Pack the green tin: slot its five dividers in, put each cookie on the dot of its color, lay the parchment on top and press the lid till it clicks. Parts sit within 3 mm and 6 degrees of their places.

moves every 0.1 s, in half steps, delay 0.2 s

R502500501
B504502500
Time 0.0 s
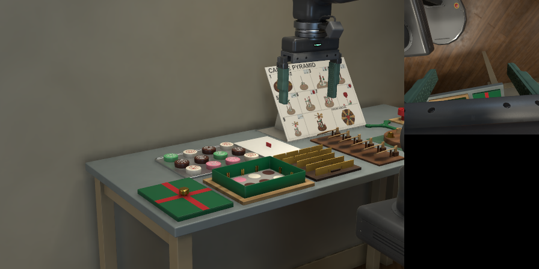C517 R551572556500600500409500458110e637494584

B515507500
B530513500
B542518500
B550521500
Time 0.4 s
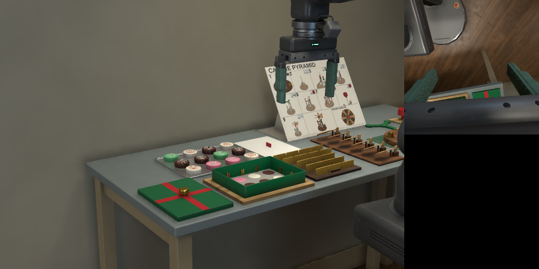C517 R547572560500600500409500458110e632494588

B551522500
B548521500
B540517500
B528512500
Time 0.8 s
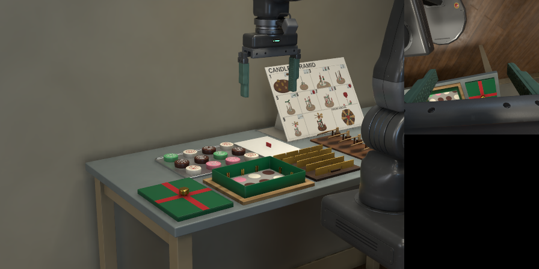C517 R530573575500600500409500458110e618494600

B512505500
hold
hold
hold
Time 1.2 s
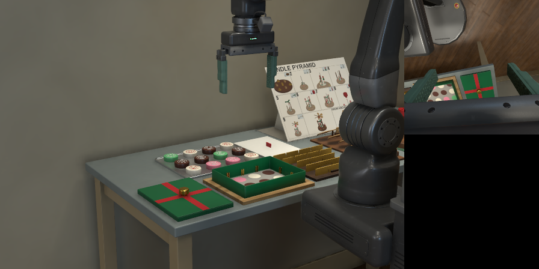C517 R522573582500600500409500458110e609494609

R496500505
hold
hold
hold
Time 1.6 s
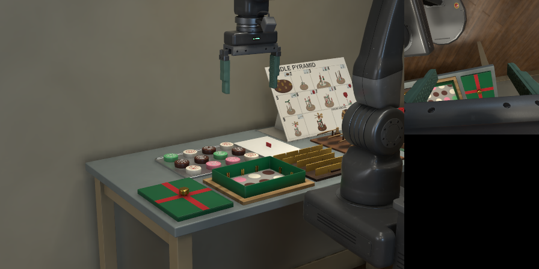C517 R523572581500600500409500458110e609494609

R500508526500506500460
R499516553500512500460
R499526578500516500460
R501532595500520500500
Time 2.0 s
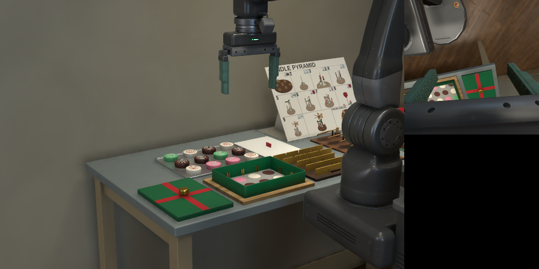C517 R522574586500600500408500462110e609494609

R504534603500524500460
R509536604502524501460
R512538604502524501460
R513536602502524501460
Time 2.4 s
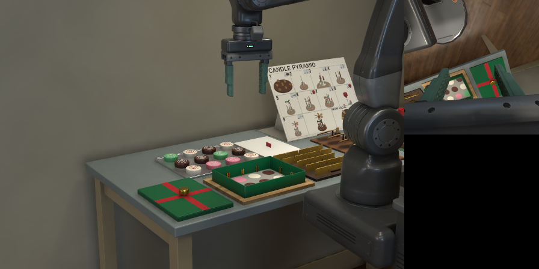C517 R523582607500600499403500477069e611494607

R516536602503524500473
R520538603503524500500
R523538603500524500500
R527536601500524500500
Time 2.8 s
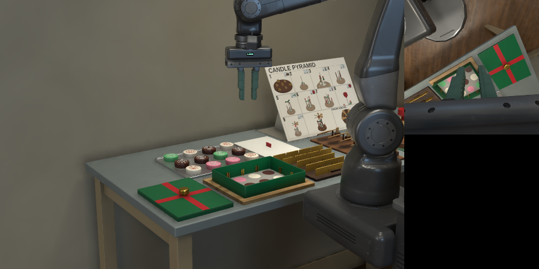C517 R526590629500600500400500495020e607493605

R530538601503526500500
R531538599503526500500
R534538599503524500500
R537538598503524500500
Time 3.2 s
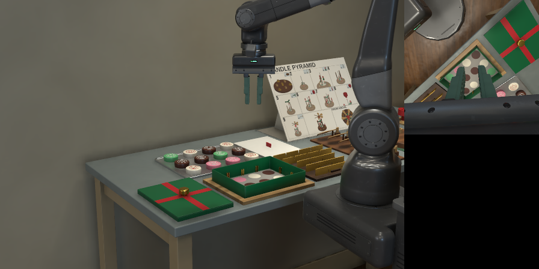C517 R532598650500600499401500514020e599493606

R541536596501524498500
R542536595501524498500
R543538593503524500500
R546538593503524500500
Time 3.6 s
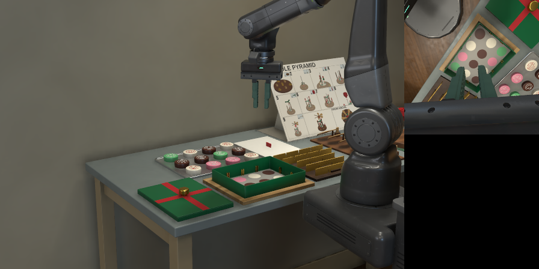C517 R540606671500600499405500531020e590494614

R547538591500524500500
R547536591500526500500
R549536593501524498500
R550536591503524500500
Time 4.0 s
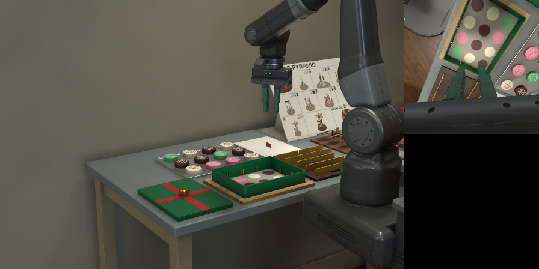C517 R550614690500600499412500548020e583497627

R550538591503524500500
R551536590501524498500
R551536590501524498500
R550536588503524500500
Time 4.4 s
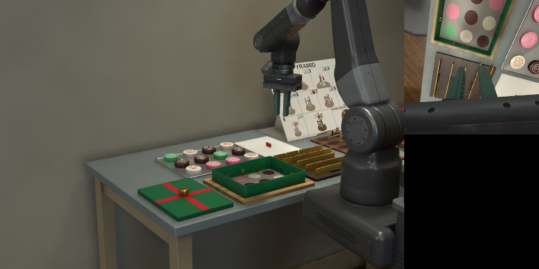C517 R560621708500600499421500561020e581501639

R550536588503524500500
R548538587500524500500
R548540584500524500500
R544542579501522498500
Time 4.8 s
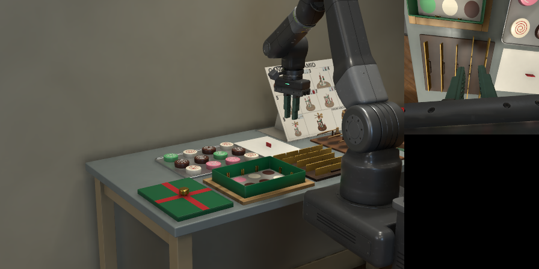C517 R572630730500600499435500576020e581511661

R537550566503518500500
R528558548503514500500
R516556525
R503546505500502500500
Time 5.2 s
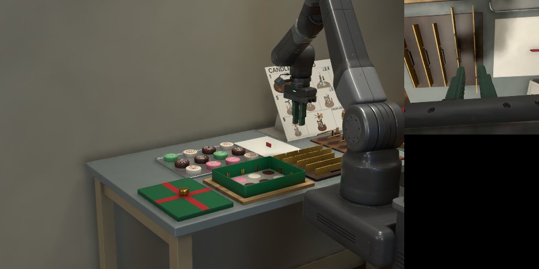C517 R580642744500600500446500584020e582521675

R500526497
R500508497
hold
hold
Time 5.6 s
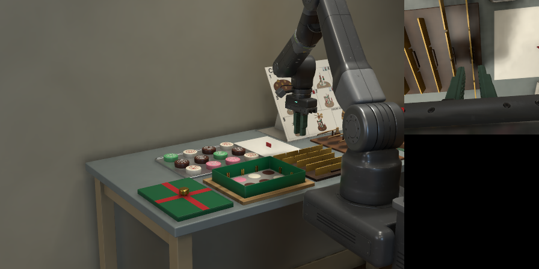C517 R580648745500600499447500585020e582525679

hold
hold
R501496496
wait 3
R498528499
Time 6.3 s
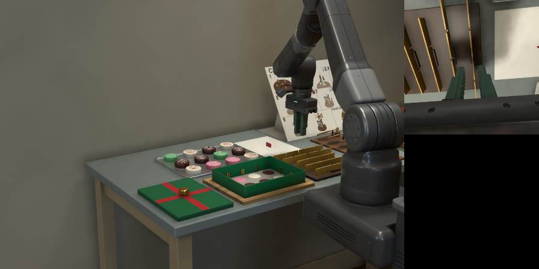C517 R581648745500600500447500585020e582525679

R497556498
R497566498
R498558499
R498546499
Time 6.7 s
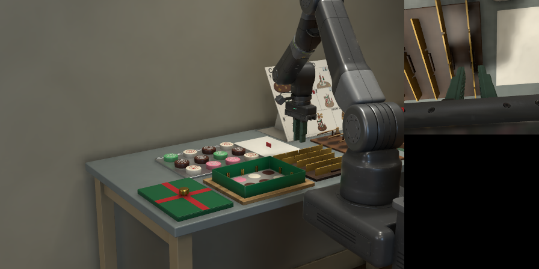C517 R580658745500600499447501585020e580530683

R498534499
R501520498
hold
hold
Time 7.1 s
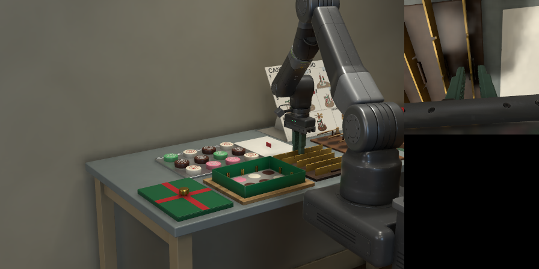C517 R580666745500600499447500585020e579535687

R500498497501500498480
hold
hold
hold
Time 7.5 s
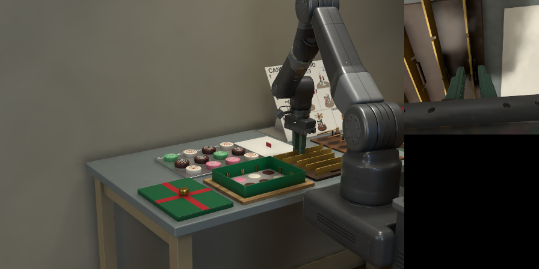C517 R580666745500600500447500585020e579535687

hold
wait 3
R498480499
R498460499
R500442497
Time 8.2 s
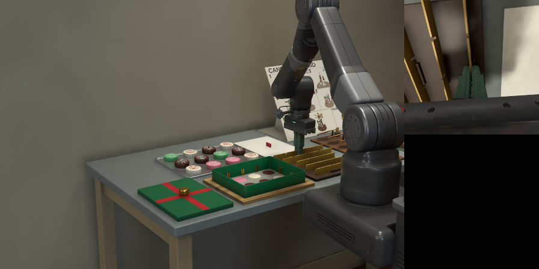C517 R580665745500600500447500585002e579534687

R499438494
R492448488500498500500
R479464475500496500500
R459478452500492500500
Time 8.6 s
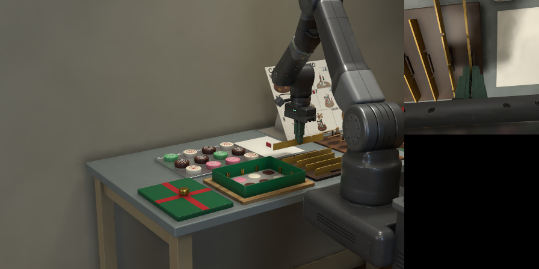C517 R580654745500600500447500585002e580528682

R445488431500490500500
R437496422500488500500
R436498420499488502500
R434498422499488502500
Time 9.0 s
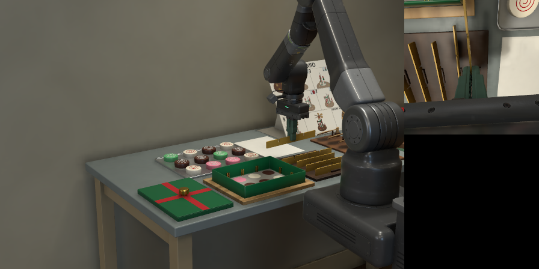C517 R570650734501600500442500581002e576522674

R436498423500488500500
R437498422500488500500
R437500422499488502500
R437500422499488502500
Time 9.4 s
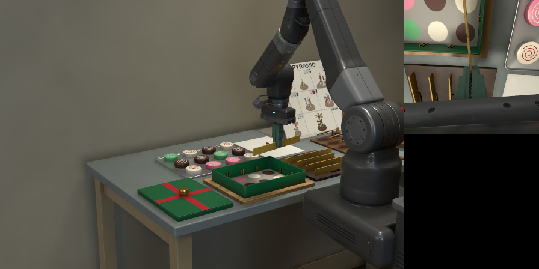C517 R554650715501600500434500575002e567516662

R437500424500490500500
R441500430500490500500
R450504437499490502500
R467508455499494502500
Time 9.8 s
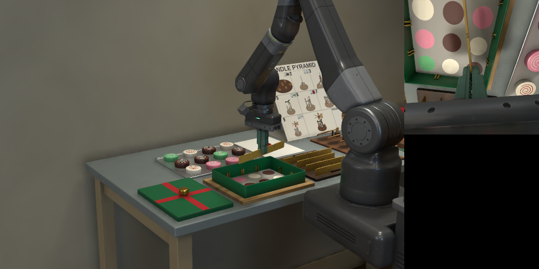C517 R541650699501600501428500569002e560514653

R482512475499496502500
R493516489
R498516496500500500500
R501508498
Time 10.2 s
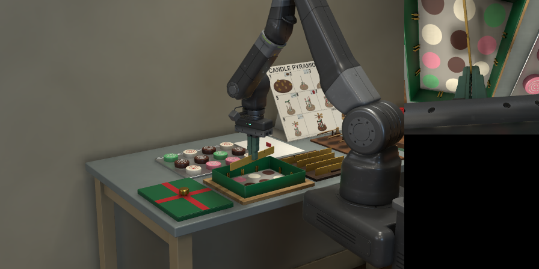C517 R536653693500600500425500567002e556514650

hold
hold
hold
hold
R503500500
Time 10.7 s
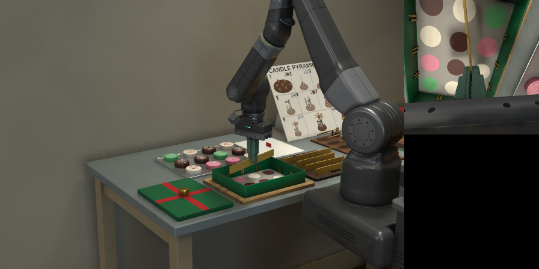C517 R536654693500600500426500567002e555515651

hold
hold
R503498500
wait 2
R502502497
R502504497
R502510497
R501514498500502500500
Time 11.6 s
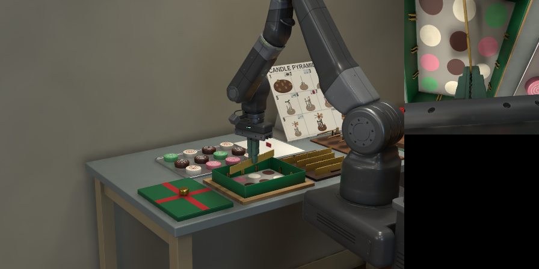C517 R536655693500600500426500567002e555515651

R501514498500516500500
R501510498500530500500
R501508498500536500500
R501506498502534501500
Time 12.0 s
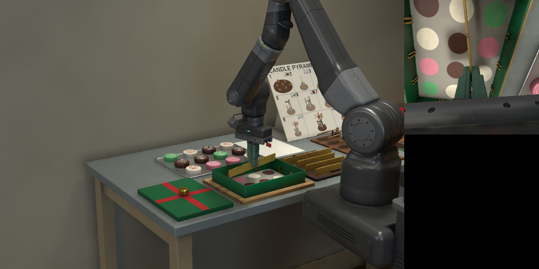C517 R536658693500600500434501575002e553517653

R503502500502522501500
hold
hold
hold
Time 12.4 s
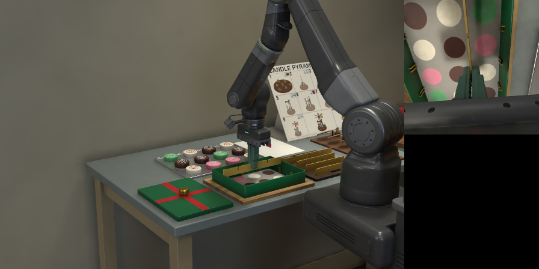C517 R536659693500600500447500585002e553518653

R502502497
R504506498
R503508500
R503510500
R501514498
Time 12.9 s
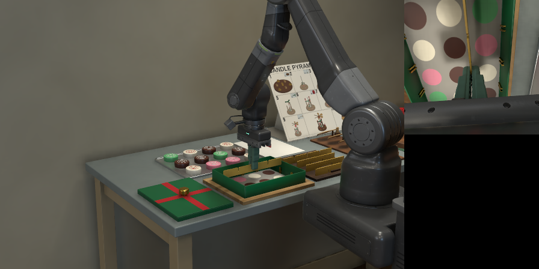C517 R536660693500600500447500585002e552519654

R501514498
R501508498
hold
hold
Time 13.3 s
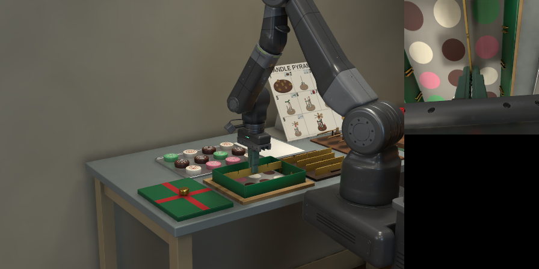C517 R536663693500600500447500585002e550520656

hold
R501506498
R501514498
R501518498
R503516500
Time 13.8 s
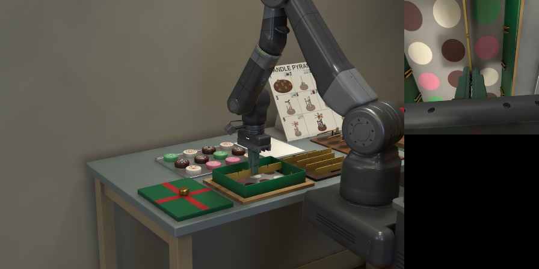C517 R536665693500600500447500585002e549522656

R503510500
R501506498
hold
hold
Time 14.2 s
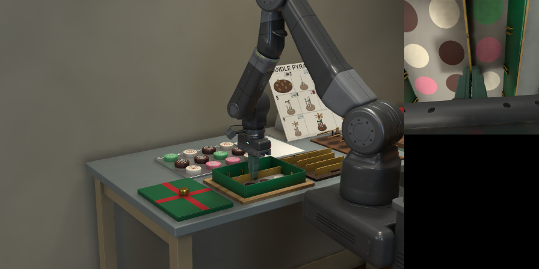C517 R536667693500600500447500585002e548523658

hold
R503498500500500500518
hold
hold
hold
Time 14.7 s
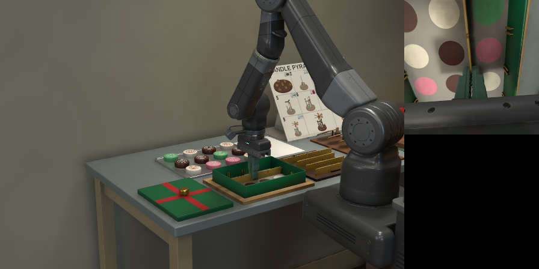C517 R536667693500600500447500585006e548524658

R501500498
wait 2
R501498498
hold
R501488498
R501472498
R501456498
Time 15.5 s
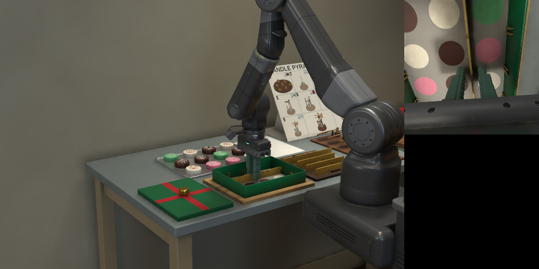C517 R536667693500600500447500585020e548523658

R501446498
R503440500
R506440502
R519442515
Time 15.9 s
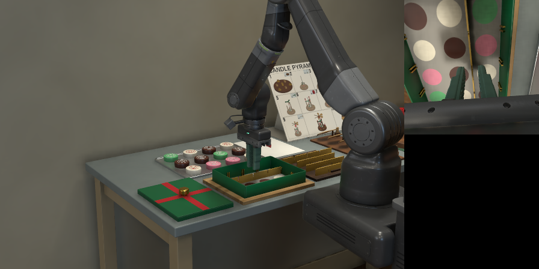C517 R536656693500600500447500585020e554516652

R539442534
R560454550
R574476561
R578494565
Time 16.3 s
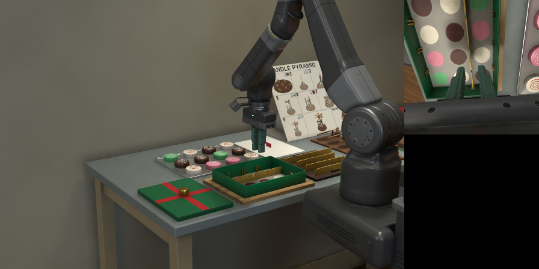C517 R544644699500600500447500585020e564510650

R580500566
R580500566
R580498566
R578498565
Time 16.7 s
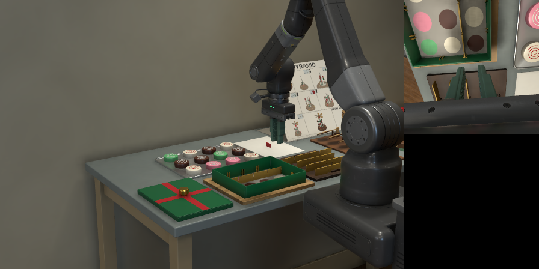C517 R561644714500600500447500585020e573512658

R578498565
R575500563
R569502558
R555502547
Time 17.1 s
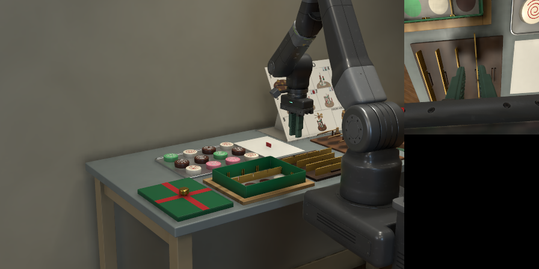C517 R577644728500600500447500585020e581515667

R538504530
R520508516
R507516503
R501514498
